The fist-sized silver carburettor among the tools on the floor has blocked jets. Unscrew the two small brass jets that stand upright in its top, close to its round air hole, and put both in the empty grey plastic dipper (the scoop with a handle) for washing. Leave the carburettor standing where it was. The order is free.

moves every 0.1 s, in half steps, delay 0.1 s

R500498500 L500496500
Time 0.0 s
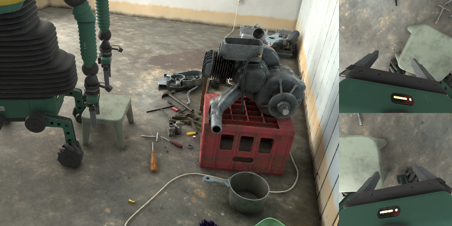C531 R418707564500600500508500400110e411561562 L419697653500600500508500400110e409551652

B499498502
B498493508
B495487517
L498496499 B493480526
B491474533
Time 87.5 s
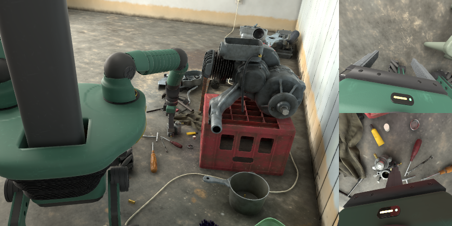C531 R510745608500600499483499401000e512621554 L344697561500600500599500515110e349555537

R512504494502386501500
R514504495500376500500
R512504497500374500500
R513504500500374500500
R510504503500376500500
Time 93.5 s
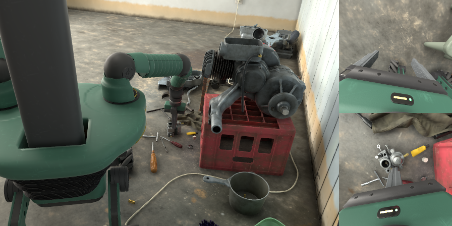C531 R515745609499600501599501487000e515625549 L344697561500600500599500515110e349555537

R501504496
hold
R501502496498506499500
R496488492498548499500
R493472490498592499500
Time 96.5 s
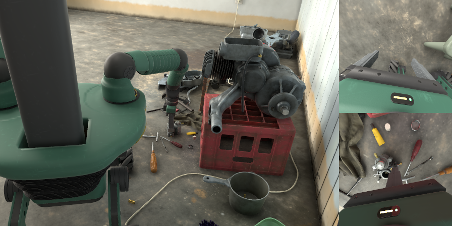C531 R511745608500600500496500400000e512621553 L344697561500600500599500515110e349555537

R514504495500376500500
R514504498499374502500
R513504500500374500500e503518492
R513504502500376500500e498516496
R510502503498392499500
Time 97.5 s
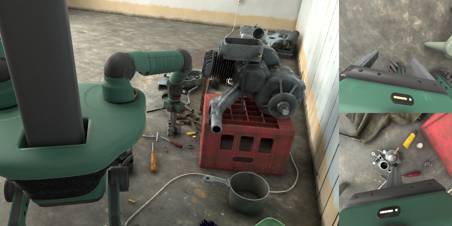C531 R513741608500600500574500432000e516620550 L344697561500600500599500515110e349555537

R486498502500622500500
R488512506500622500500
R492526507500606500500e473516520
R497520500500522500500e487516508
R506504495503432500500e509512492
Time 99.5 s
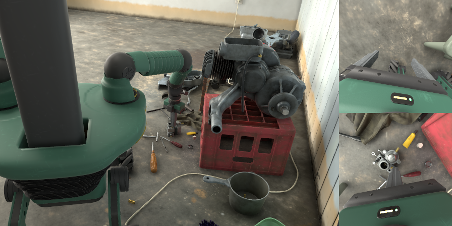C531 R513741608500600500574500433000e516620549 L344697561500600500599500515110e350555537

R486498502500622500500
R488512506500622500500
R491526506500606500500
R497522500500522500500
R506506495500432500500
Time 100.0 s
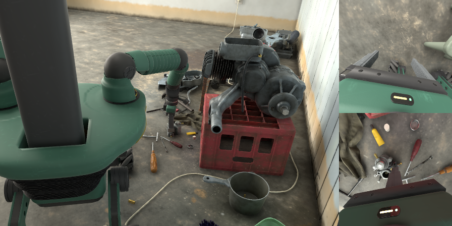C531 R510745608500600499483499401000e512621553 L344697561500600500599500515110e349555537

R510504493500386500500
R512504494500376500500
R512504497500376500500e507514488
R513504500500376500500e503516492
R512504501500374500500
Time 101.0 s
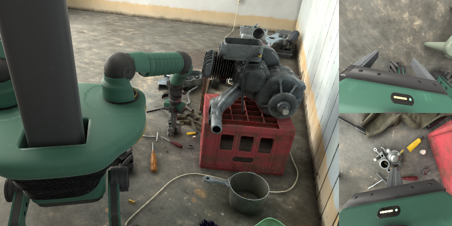C531 R514741608500600500587500450000e516622549 L344697561500600500599500515110e350555537

R488496499500624500500
R488498503500622500500e483488520
R486512505500622500500
R491526506500606500500
R497520500500522500500
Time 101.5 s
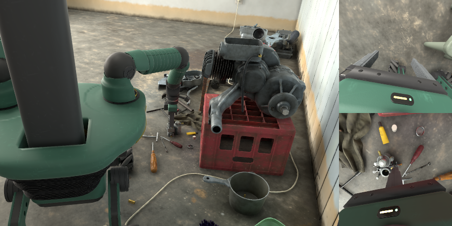C531 R511743608500600500494500400000e513619553 L344697561500600500599500515110e349555537

R506504495501432498500
R512504494500386500500
R514504495500376500500
R514504498500376500500
R513504500500376500500
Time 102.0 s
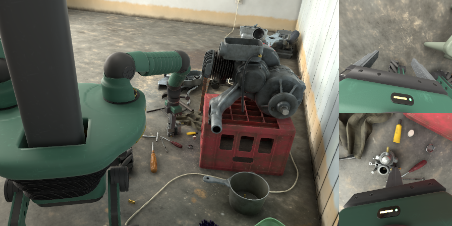C531 R513744608500600500558500418000e514622551 L344697561500600500599500515110e349555537

R512504504500374500500
R509502504500390500500
R501486498498474499500
R495472494498564499500e503466510
R491472496501610498500
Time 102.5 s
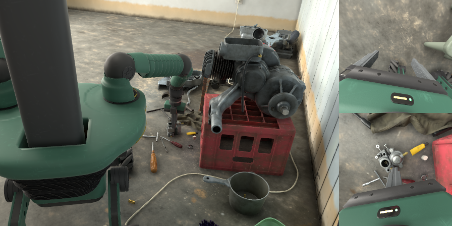C531 R514743608499600500595500469000e516625548 L344697561500600500599500515110e349555537

R487486498501622498500
R486496499500624500500
R488498503500622500500
R491512506500622500500
R491526506500606500500
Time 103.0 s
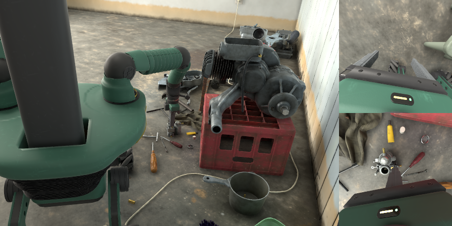C531 R511741608500600500516500401000e514618552 L344697561500600500599500515110e350555537

R496522499500522500500
R505504496500432500500
R510504493500386500500
R512504494502376501500
R512504497500376500500
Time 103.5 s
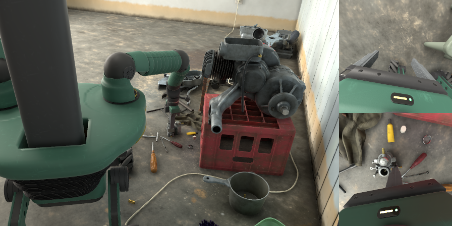C531 R512744608500600500538500408000e514622552 L344697561500600500599500515110e349555537

R513504500498376499500
R513504502498374499500
R512504504500382500500
R506504502500426500500
R503504500498470499500
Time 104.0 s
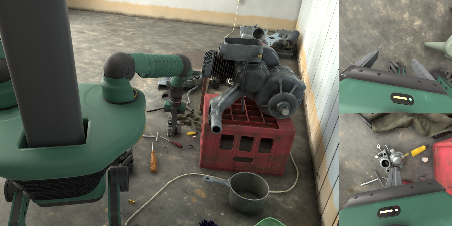C531 R515744609499600501599501487000e516626548 L344697561500600500599500515110e349555537

hold
hold
R501492496500500500500e502488501
R500480497500502500522
R493478500
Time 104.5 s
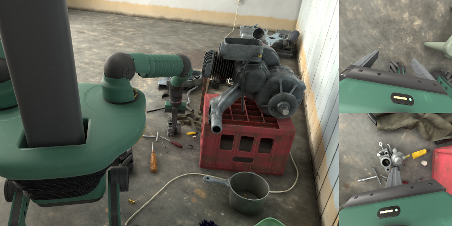C531 R515744608499600500600501493000e516626548 L344697561500600500599500515110e349555537

R486488499501504498500
R487496500504504498500
R493498502506504499500
R497498500506502499500
R498498499503500500500
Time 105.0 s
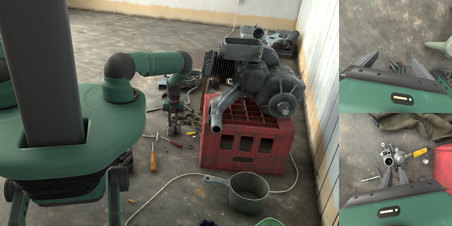C531 R513742609500600503599500489022e517622549 L344697561500600500599500515110e349555537

hold
hold
R497500500500500500493
R493504500
R494508501
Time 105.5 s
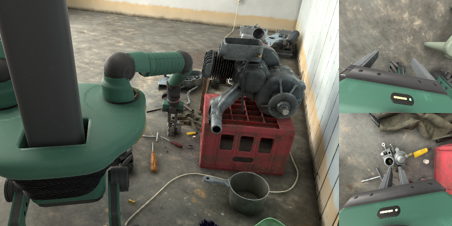C531 R512743609500600503599500489015e517622548 L344697561500600500599500515110e349555537

R497508500
R498508499
R500506500500500500485
hold
hold
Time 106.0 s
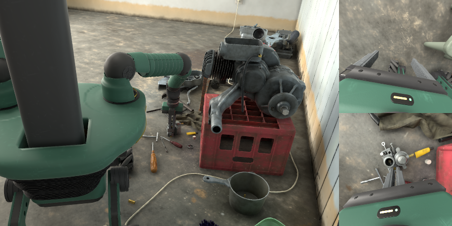C531 R512745609500600503599500489008e516624549 L344697561500600500599500515110e349555537

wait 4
R498494499
R498488499
R499484502
R499482502
hold
hold
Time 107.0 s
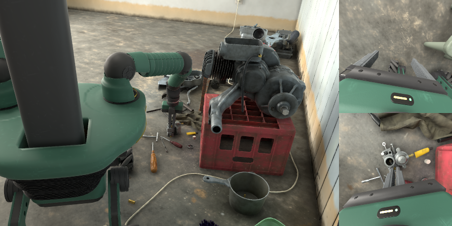C531 R512743609500600503599500489007e516622549 L344697561500600500599500515110e349555537

hold
R500486500
R501476498
R501466498
R500462497
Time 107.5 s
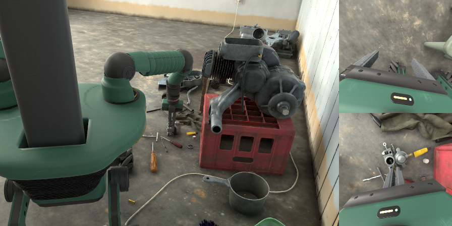C531 R512740609500600503599500489007e517620548 L344697561500600500599500515110e349555537

R494450488500504500500
R486442472500508500500
R473446440499516502500
R459460409496524502500
R450470390496530502500
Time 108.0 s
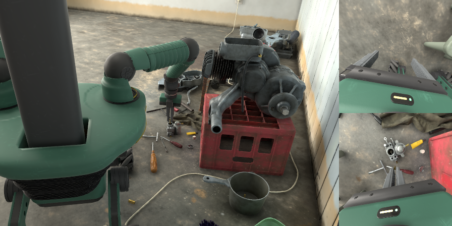C531 R508728600501600504598500481007e522607545 L344697561500600500599500515110e349555537

R448476383496534502500
R446478382496534502500
R449478382496532502500e510460473
R465480381496530502500e518474459
R486486379497528500500e532484441
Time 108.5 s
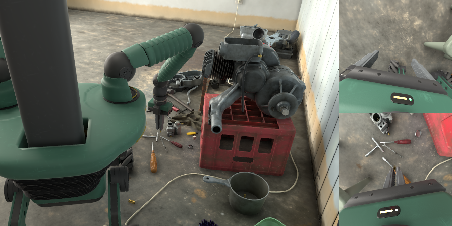C531 R494722569500600501588500453007e525590538 L344697561500600500599500515110e349555537

R516490382497524500500e539488422
R541492386499520502500e539488402
R555494384499520502500
R558494383500518500500
R559494384498518499500e512476394
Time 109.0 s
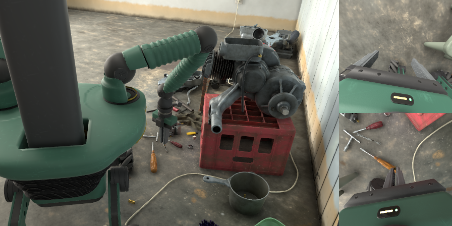C531 R502720538500600500577501436007e533586515 L344697561500600500599500515110e349555537

R559494384498518499500e503476392
R559494384500518500500e493472397
R559494384500518500500e483470407
R559494384498518499500
R559494384498518499500
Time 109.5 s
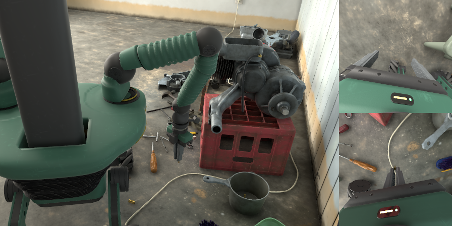C531 R518720508500600501565501424007e533579487 L344697561500600500599500515110e349555537

R560494387498518499500
R565494391500518500500
R575494411500520500500
R588494436498524499500
R606496469500528497500
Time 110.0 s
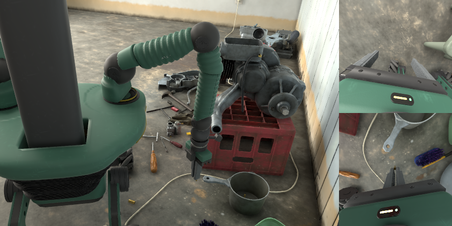C531 R536719481500600501551501414007e529573478 L344697561500600500599500515110e349555537

R622496494500530497500
R630496507500530497500e524544611
R630496513499530494500e520556590
R629498512499530494500
R623498510501530496500
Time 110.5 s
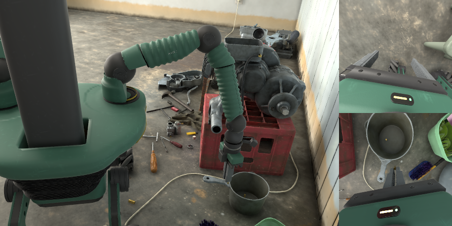C531 R568718480502600500525500403007e534582502 L344697561500600500599500515110e349555537

R602498507501524496500
R575498504501518496500
R540498503501510498500
hold
hold
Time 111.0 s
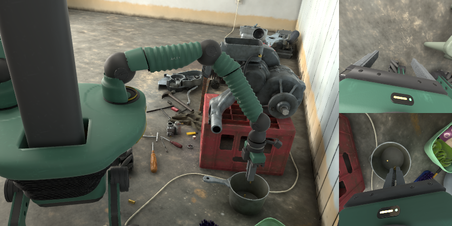C531 R589719481503600500509500400007e537595508 L344697561500600500599500515110e349555537

hold
R495534496
R490574493
R490602493
R495606494
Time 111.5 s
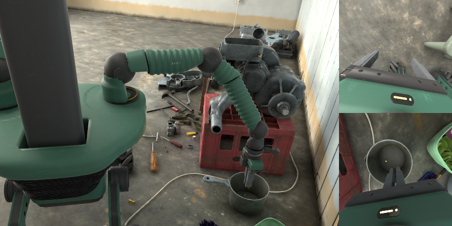C531 R587729480502600500509500400007e538602506 L344697561500600500599500515110e349555537

R497600498
R498584499
R500556500
R500530500
R502510501
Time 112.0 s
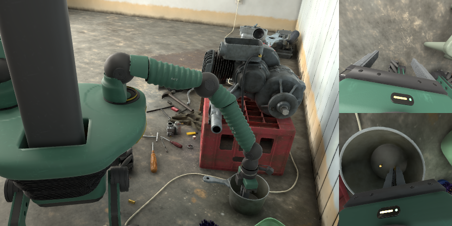C531 R587751480503600500509500400007e537624501 L344697561500600500599500515110e349555537

hold
hold
R498498499500500500515
hold
hold
hold
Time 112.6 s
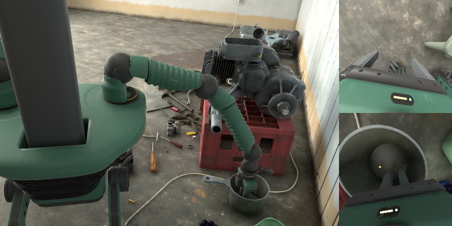C531 R587752480503600500509500400022e537625500 L344697561500600500599500515110e349555537

R500492500
R500466500
R502436501e508436516
R502410501e510420520
R498400499500500500507e505410524
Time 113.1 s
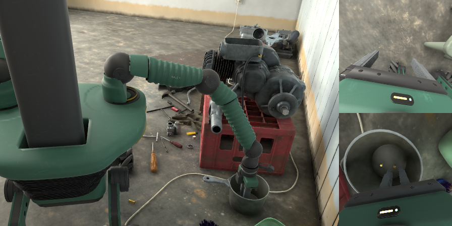C531 R587746480503600500509500400022e538618502 L344697561500600500599500515110e349555537

R496394499
R490394500500500500539
R479398502
R470406503500500503539
R469422502
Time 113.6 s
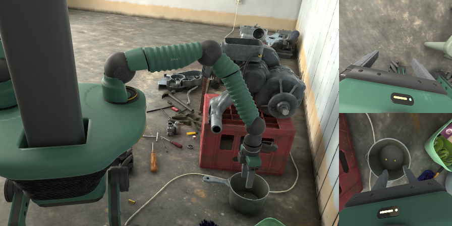C531 R585719480505600500509500400057e537593507 L344697561500600500599500515110e349555537

R473442502
R484468501
R493488500
hold
hold
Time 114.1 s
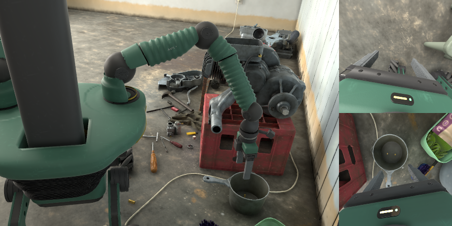C531 R579707481503600500509500400082e533581509 L344697561500600500599500515110e349555537

hold
hold
R501498498
R503498500
hold
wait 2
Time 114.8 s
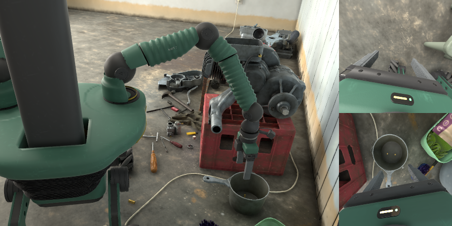C531 R580708481503600500509500400082e533581509 L344697561500600500599500515110e349555537

hold
hold
hold
hold
hold
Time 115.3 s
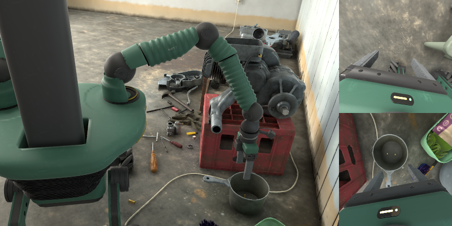C531 R580708481503600500509500400082e533581509 L344697561500600500599500515110e349555537

done
